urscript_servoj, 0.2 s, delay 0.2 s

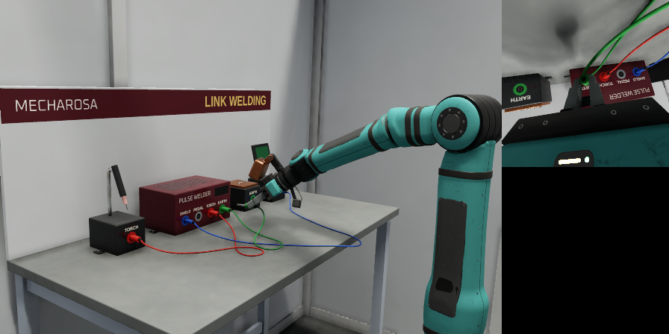R joints 11 -5 118 55 36 -75, 729 -17 71, 69 36 -63, -45 89 1, 15. Base. Camera -324 1033 452, 70 -69 -17, -70 -71 2
servoj([0.1866, -0.0796, 2.0520, 0.9579, 0.6252, -1.3046])
rq_move(221)
set_base([0.000, 0.000, 0.0000])

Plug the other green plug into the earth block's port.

servoj([0.3438, -0.0338, 2.0114, 0.9598, 0.6022, -1.2972])
rq_move(255)
set_base([0.000, 0.000, 0.0001])
